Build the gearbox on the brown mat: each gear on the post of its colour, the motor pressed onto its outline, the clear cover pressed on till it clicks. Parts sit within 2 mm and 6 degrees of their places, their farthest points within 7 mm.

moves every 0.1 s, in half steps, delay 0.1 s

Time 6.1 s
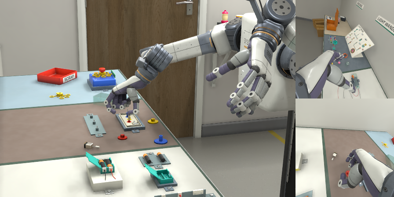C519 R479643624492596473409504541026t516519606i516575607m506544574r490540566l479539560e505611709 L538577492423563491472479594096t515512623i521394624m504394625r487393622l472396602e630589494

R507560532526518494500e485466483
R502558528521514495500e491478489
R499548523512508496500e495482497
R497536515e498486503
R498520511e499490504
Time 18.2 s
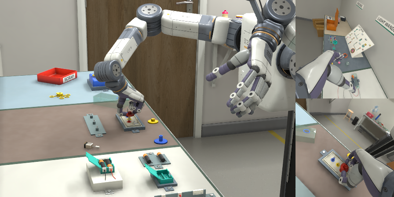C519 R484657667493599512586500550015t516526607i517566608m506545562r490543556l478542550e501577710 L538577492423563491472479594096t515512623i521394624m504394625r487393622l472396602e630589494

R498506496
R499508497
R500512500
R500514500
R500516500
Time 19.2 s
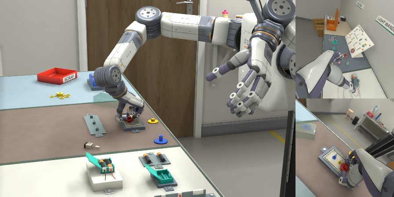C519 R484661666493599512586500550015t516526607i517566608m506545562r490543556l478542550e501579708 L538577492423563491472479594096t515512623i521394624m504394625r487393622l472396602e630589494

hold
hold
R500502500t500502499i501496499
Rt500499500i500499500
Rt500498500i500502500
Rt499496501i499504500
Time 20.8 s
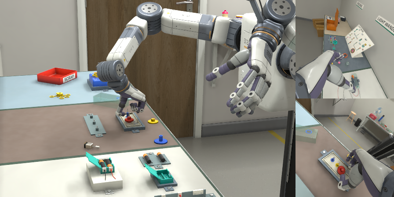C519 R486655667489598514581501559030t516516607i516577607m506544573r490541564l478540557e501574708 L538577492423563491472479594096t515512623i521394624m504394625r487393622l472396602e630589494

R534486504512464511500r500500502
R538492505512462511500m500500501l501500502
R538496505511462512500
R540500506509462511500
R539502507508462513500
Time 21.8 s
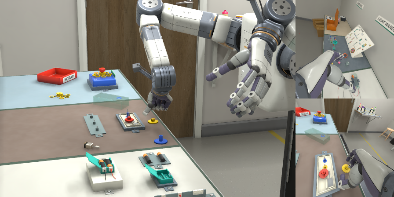C519 R502655670460591513531501595029t516516607i516577607m506543574r490541566l479540559e501569703 L538577492423563491472479594096t515512623i521394624m504394625r487393622l472396602e630589494

R512524511502488504500
R504520508
R501512506
R502504501500500500500
hold
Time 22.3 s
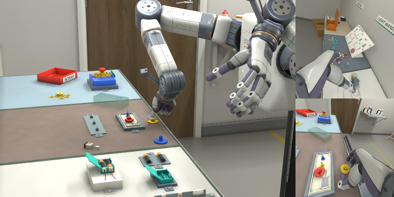C519 R503659671458590511526500597029t516516607i516577607m506543574r490541566l479540559e500572703 L538577492423563491472479594096t515512623i521394624m504394625r487393622l472396602e630589494

hold
R501510506
R503520509
R505528511e497510493
R503528507e497510491
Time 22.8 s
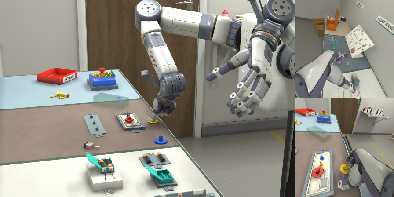C519 R504662672458590511526500597029t516516607i516577607m506543574r490541566l479540559e500573702 L538577492423563491472479594096t515512623i521394624m504394625r487393622l472396602e630589494

R501524503e497516493
R500516500e499516494
R500508500
hold
hold
Rt499500500
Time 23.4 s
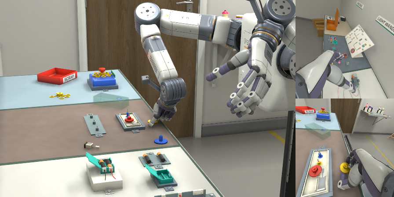C519 R504665673458590511526500597029t517516607i516577607m506543574r490541566l479540559e500575701 L538577492423563491472479594096t515512623i521394624m504394625r487393622l472396602e630589494

hold
Rt500505500i501495501
R499502502503500499500
Ri500495500
R499500502t500503500i500495500
Ri500495500
Rt500502500i501495500
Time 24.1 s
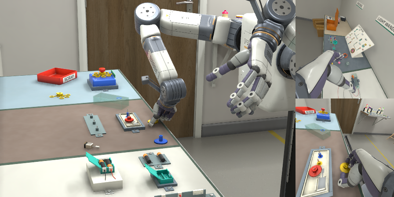C519 R504665673458590512526499597020t517522607i517569608m506543574r490541566l479540559e499575701 L538577492423563491472479594096t515512623i521394624m504394625r487393622l472396602e630589494

Rt500502500i501495500
Rt500500499i500499500
Rt500503499i500498499m500500499r500500499
Rt500505498i501495497m500500497r500500497l500500497
Rt500503499i501496498
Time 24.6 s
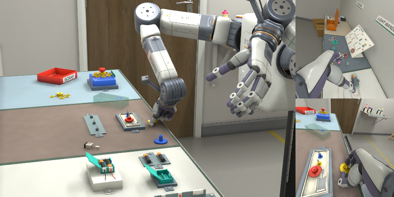C519 R504665673458590512526499597018t517523607i517568608m506543573r490541565l479540559e499575701 L538577492423563491472479594096t515512623i521394624m504394625r487393622l472396602e630589494

Rt499501499i500496498m500500497r500500497
R500492500m500500497r500500497l500500498
R498482499500502500500m500500497l500501498
R493470500500508500500m500500497r500501498l500501498
R486462500500516500500
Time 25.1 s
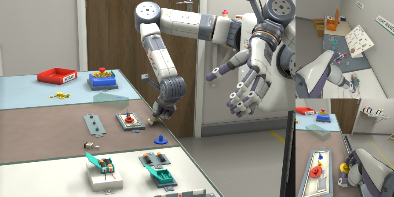C519 R503663673458590513528499596019t517522607i517568608m506543568r490541561l478540555e500573702 L538577492423563491472479594096t515512623i521394624m504394625r487393622l472396602e630589494

R473458501500524500500
R461458500500530500500
R452462499499536502500
R447466500499538502500
R443474502499538502500
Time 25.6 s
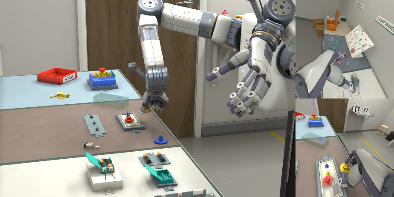C519 R494653673462590523551500586019t517522607i517568608m506543567r490541560l478541554e502569706 L538577492423563491472479594096t515512623i521394624m504394625r487393622l472396602e630589494

R443480502500536500500
R448492501502530501500
R457506499501524503500
R473520501501514503500
R487526501500508500500
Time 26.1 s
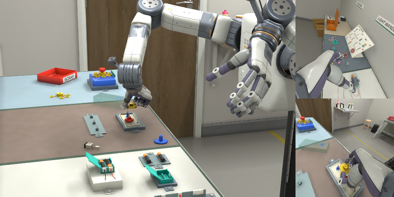C519 R483652674468589531570500572019t517522607i517568608m506543567r490541560l478541554e501570705 L538577492423563491472479594096t515512623i521394624m504394625r487393622l472396602e630589494

R496522499500502500500
R498514499
hold
hold
hold
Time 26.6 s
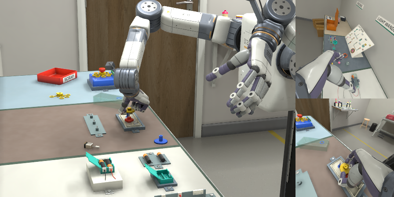C519 R483655674468589531571500571019t517522607i517568608m506543567r490541560l478541554e501572704 L538577492423563491472479594096t515512623i521394624m504394625r487393622l472396602e630589494

R498502499
R499502497
R499506497
R501506498
R500512500
R500514500
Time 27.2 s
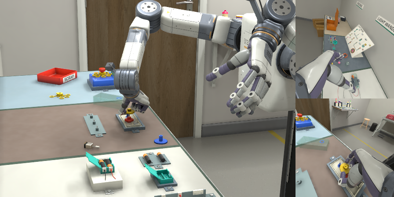C519 R483656674468589531570500571019t517522607i517568608m506543567r490541560l478541554e500573704 L538577492423563491472479594096t515512623i521394624m504394625r487393622l472396602e630589494

R500516500
R500516500
R500512500
R500508500
R500504500
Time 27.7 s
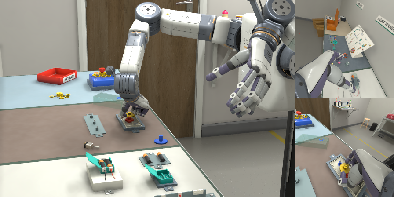C519 R483660674468589531570500571019t517522607i517568608m506543567r490541560l478541554e500575703 L538577492423563491472479594096t515512623i521394624m504394625r487393622l472396602e630589494

hold
hold
R500502500t500501499i500498499
Ri500499500
Rt500499500i500501500
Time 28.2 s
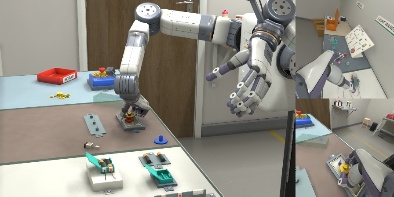C519 R483660674468589531570500571019t517522606i517568608m506543567r490541560l478541554e500575703 L538577492423563491472479594096t515512623i521394624m504394625r487393622l472396602e630589494

Rt499496500i499503500
hold
Rt500499500i500504500m500500502r500500501l500500501
Rm500500504r500500502l500500502
R500494500t499496501i499507500m500500505
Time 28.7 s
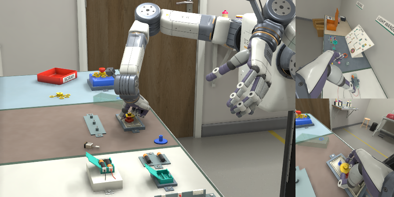C519 R483660674468589531570500571024t516519606i517572608m506543568r490541561l478541555e500575703 L538577492423563491472479594096t515512623i521394624m504394625r487393622l472396602e630589494

R500484500m500500504r500500502l500500502e502486501
R503470495500498500500m500500503r500500502e503478499
R509456484500494500500t500499500r500500502l500500502e503470495
R519454469500484500500r500500502
R526460455502474501500
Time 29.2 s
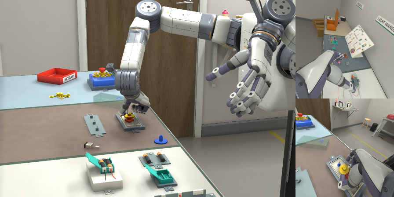C519 R484654672467590530569500573031t516515607i516579608m506543574r490541564l478541558e500570702 L538577492423563491472479594096t515512623i521394624m504394625r487393622l472396602e630589494

R535474446503466502500r500499501l501499501
R536480440502460504500r500499501
R539486437502460504500
R539490437502458504500l500499501
R539494437502460504500
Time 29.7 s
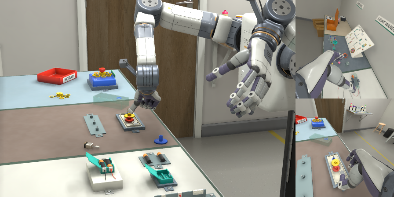C519 R492648658457588521544500590031t516515607i516579608m506543574r490540566l479540559e500566690 L538577492423563491472479594096t515512623i521394624m504394625r487393622l472396602e630589494

R539498437501460503500
R539500437501460503500
R540504438501458503500
R539506437501458503500e509496431
R539510437501460503500
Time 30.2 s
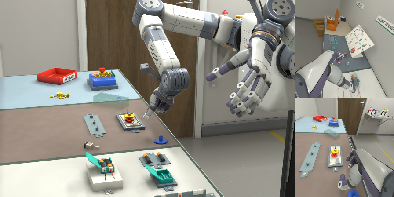C519 R501648642450587505511500599031t516515607i516579608m506543574r490540566l478539560e500566675 L538577492423563491472479594096t515512623i521394624m504394625r487393622l472396602e630589494

R538514438499460504500
R536520440499460504500
R534528448499464504500
R527538458499474502500
R518540474499484502500
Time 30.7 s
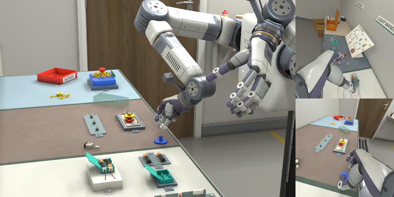C519 R509653627448585489479500598031t516515607i516579608m506543574r490540566l478539560e503569659 L538577492423563491472479594096t515512623i521394624m504394625r487393622l472396602e630588494

R507536490500492500500
R499524502
hold
hold
hold
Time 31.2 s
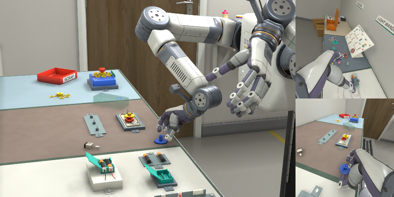C519 R510659625449585487474500597031t516515607i516579608m506543574r490540566l478539560e503573657 L538577492423563491472479594096t515512623i521394624m504394625r487393622l472396602e630589494

R497508505
R495518511
R495528511
R497528508
R498524503
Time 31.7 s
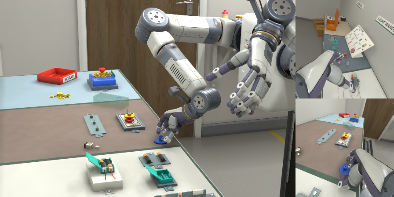C519 R510663627449585486474500597031t516515607i516579608m506543574r490540566l478539560e503575657 L538577492423563491472479594096t515512623i521394624m504394625r487393622l472396602e630589494

R499516502e495524507
R500508500
hold
R500502500
hold
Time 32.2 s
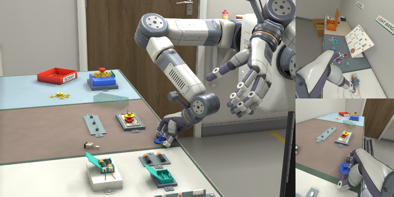C519 R509665627449585486474500597031t516515607i516579608m506543574r490540566l478539560e502578658 L538577492423563491472479594096t515512623i521394624m504394625r487393622l472396602e630589494

hold
R500500500t500505499i501495500
hold
Rt500505499i500495500
R499498497t500504500i500495500
Ri500495500
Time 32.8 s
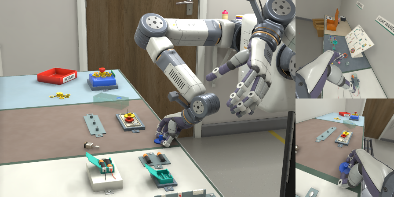C519 R509665627449585487474500597023t516520606i516573608m506543574r490540566l478539560e502578658 L538577492423563491472479594096t515512623i521394624m504394625r487393622l472396602e630589494

Rt500499500i500499499
Rt500502499i501497498m500500499r500500499l501501499
Rt500505498i501495497m500500497r500500497l501500497
Rl501500497
R500496500t500506498i501493498m500500497r500500497
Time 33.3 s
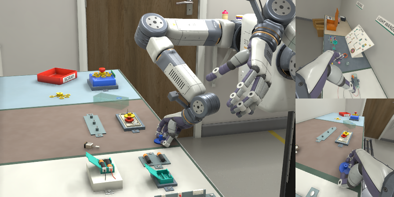C519 R509665627449585487474500597023t516520607i517573607m506543571r490540563l479539557e502578658 L538577492423563491472479594096t515512623i521394624m504394625r487393622l472396602e630589494

R500486500t501507498m500500497r500500497l501500497
R496472509500502500500m500500497
R490458522500508500500m500500497r500500497l500500498
R477450540500518500500m500500497r500500497l500500498
R466450559500528500500
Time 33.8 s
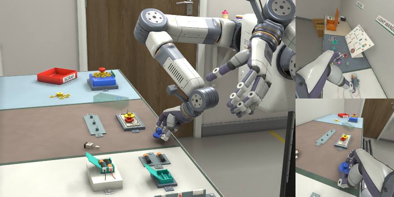C519 R508658630448585489479500598023t517520607i517573608m506543567r491540559l479539554e501573663 L538577492423563491472479594096t515512623i521394624m504394625r487393622l472396602e630589494

R456456574500536500500m500500497r500501498l500501498
R453462582500538500500
R452468584499540502500
R450472587499540502500t499506498m500501499r499501499l500501499
R450480587499540502500
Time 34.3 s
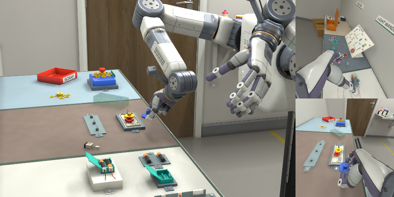C519 R497649650447585505510501599023t517520607i517573608m506544564r490541557l479540552e500566685 L538577492423563492473479594096t515512623i521394624m504394625r487393622l472396602e630589494

R449484588500540500500
R449490588500540500500m500501499r500502499l500501499e509490582
R447494590500540500500e513494577
R451504585499536502500e512502567
R457518577500530500500
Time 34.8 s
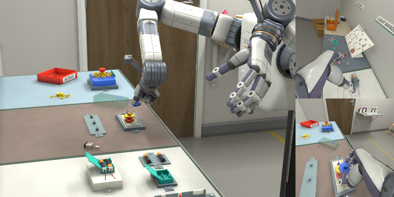C519 R485647672451585521542502591024t517520607i517573608m506545562r490543556l478542550e502564705 L538577492423563491473479594096t515512623i521394624m504394625r487393622l472396602e630589494

R467528555502520501500
R481536531502510501500
R492530512
R499518502
R500508500
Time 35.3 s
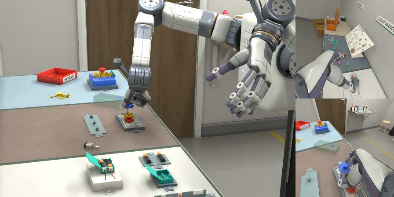C519 R480653680453584526550501587024t517520607i517573608m506545562r490543556l478542550e502568709 L538577492423563491472479594096t515512623i521394624m504394625r487393622l472396602e630589494

hold
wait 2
R501500498498500499500
R501502498497500498500
R501504498
R500508500
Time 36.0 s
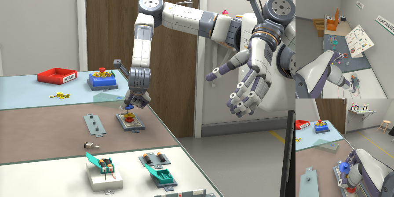C519 R480654680454585525550502587024t517520607i517573608m506545562r490543556l478542550e502569709 L538577492423563491472479594096t515512623i521394624m504394625r487393622l472396602e630589494

R500512500
R500514500
R500516500
R500516500
R500512500
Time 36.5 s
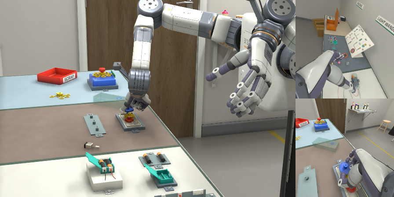C519 R480657680454585525550502587024t517520607i517573608m506545562r490543556l478542550e502571708 L538577492423563491472479594096t515512623i521394624m504394625r487393622l472396602e630589494

R500508500
hold
hold
hold
R500502500t500503499i500496499
Rt501500500i500499500
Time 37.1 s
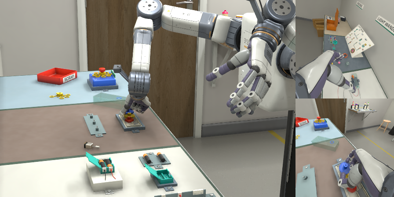C519 R480658680454585525550502587024t517520607i517573608m506545562r490543556l478542550e502572708 L538577492423563491472479594096t515512623i521394624m504394625r487393622l472396602e630589494

Rt500498500i500502500
Rt499496500i500504500
R500500500t499497500
R500496500m500499505r500498504l500498504
R500490500m500498507r500499504l500499503
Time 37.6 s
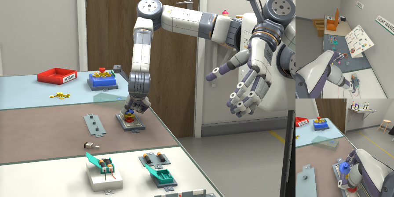C519 R480659680454585525550502587029t516517607i517576608m506545563r490543556l478542551e502572708 L538577492423563491472479594096t515512623i521394624m504394625r487393622l472396602e630589494

R500484500m500499508r500498507l501498505
R500478500m500500506r500499504l501499503
R500472500m500500504r500500503
R500474500m500500503r500500502l500500502
R500480500r500500502
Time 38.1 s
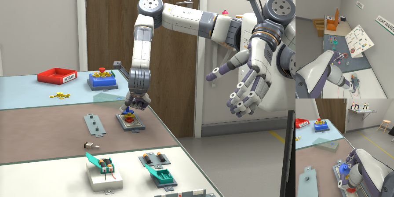C519 R480654680454585525550502587028t516517607i517576608m506543573r490541563l479539556e503569710 L538577492423563491472479594096t515512623i521394624m504394625r487393622l472396602e630589494

R500488500r500500502l500500502
Rr500500502l500500502
R500500500501500498500
hold
hold
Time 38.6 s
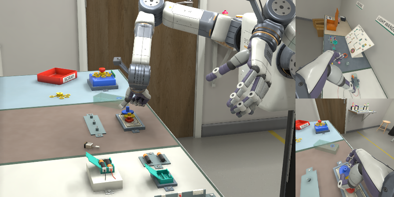C519 R480652680454585525550502587028t516517607i517576608m506543574r490541566l478539559e503568710 L538577492423563491472479594096t515512623i521394624m504394625r487393622l472396602e630589494

Rt500500501i499501502
Rt501496508i498507510
Rt503487515i498518516
Rt499477515i500522513
Rt498477507i501516505
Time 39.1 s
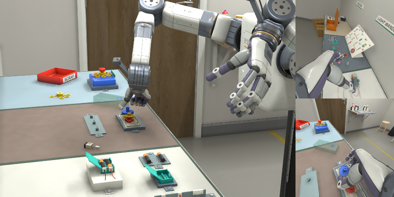C519 R480652680454585525550501587052t518503622i514596624m506543574r490541566l478539559e503568710 L538577492423563491472479594096t515512623i521394624m504394625r487393622l472396602e630589494

Rt498486501i501508500
Rt499494499i500504499
Ri500503499
Rt499499500
hold
hold
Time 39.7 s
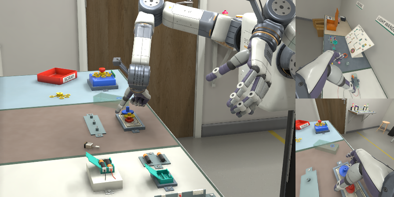C519 R480652680454585525550501587072t515488623i515606623m506543574r490541566l478539559e503568710 L538577492423563491472479594096t515512623i521394624m504394625r487393622l472396602e630589494

hold
R500488500t500504501i500496501
R498476499500502500500t500513501i500482502
R497464491498506499500t500514501
R495460482498514499500i500487500
R491464474499522497500i500489500
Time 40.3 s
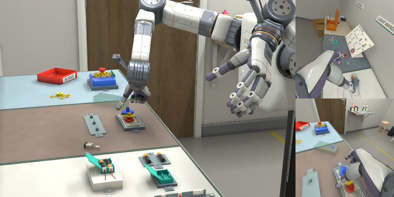C519 R480647679455586526552502585050t515502626i515589625m506543574r490541566l478539559e503565710 L538577492423563491472479594096t515512623i521394624m504394625r487393622l472396602e630589494

R487476469498532496500t500504499i500488500e492494465
R487486466496538495500t500510500i500488500
R488490468496540495500t500511500i500495500
R490492469496540495500t500510500i500496500
R489494470496540495500t500509500i500497500
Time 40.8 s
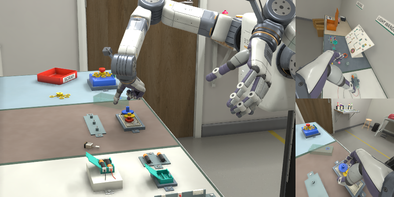C519 R478642672467588535574501568031t515513625i515575625m506543574r490541566l478539559e501566702 L538577492423563491472479594096t515512623i521394624m504394625r487393622l472396602e630589494

R487496469496540495500t501500500i500496500
R487496469495540497500t501504499i501492499m500500498r500500498l501500499
R488496472495540497500t500501500i500499500m500501500r500499500l501500500
R488496472495540497500t500507499i500496499m500500499r500500499
R488498472492540497500t499503500i499504500m500500501r500500501
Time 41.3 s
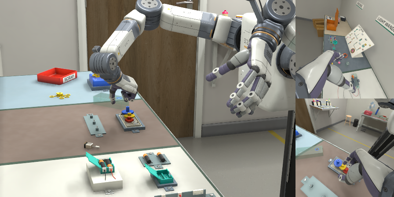C519 R476641665483590540592500539022t515519624i516569625m506544573r490540566l479539559e499570696 L538577492423563491472479594096t515512623i521394624m504394625r487393622l472396602e630589494

R488498472494540498500t500502500m500500501
R488498472494540498500
R488498472494540498500
R488500472494540498500
R488500472493540500500
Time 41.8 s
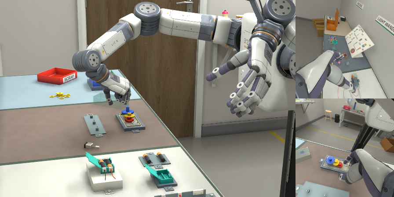C519 R473640658498592539600499506021t515522624i515572625m506544574r490540566l479539559e498574692 L538577492423563491472479594096t515512623i521394624m504394625r487393622l472396602e630589494

R488502472493540500500
R489502473493540500500
R489502473493540500500
R489502473494540501500
R487502474494540501500
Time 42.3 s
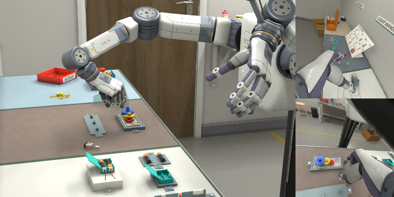C519 R471641651511594532596498473021t515522624i515572625m506544574r490540566l479539559e498578691 L538577492423563491472479594096t515512623i521394624m504394625r487393622l472396602e630589494

R488502472493540503500
R489502473493540503500
R491502474493540503500
R489504473493540503500e504498519
R489504473493540503500
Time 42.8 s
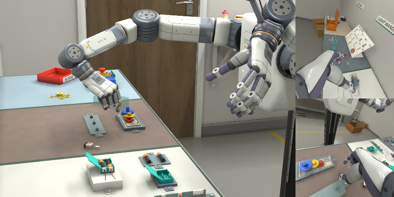C519 R468641644518596522582498442021t515522624i515572625m506544574r490540566l479539559e498580694 L538577492423563491472479594096t515512623i521394624m504394625r487393622l472396602e630589494

R489504473495542504500
R491504474495542504500
R491504474494540505500
R488504475494540505500
R489506473495540507500
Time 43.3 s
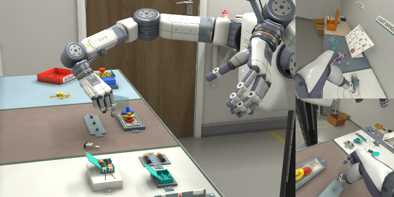C519 R466642637521597511558497418021t515522624i515572625m506544574r490540566l479539559e499579701 L538577492423563491472479594096t515512623i521394624m504394625r487393622l472396602e630589494

R489506473497540505500
R491506474497540505500
R491506474497540505500
R491508474495542507500
R491508474495540507500
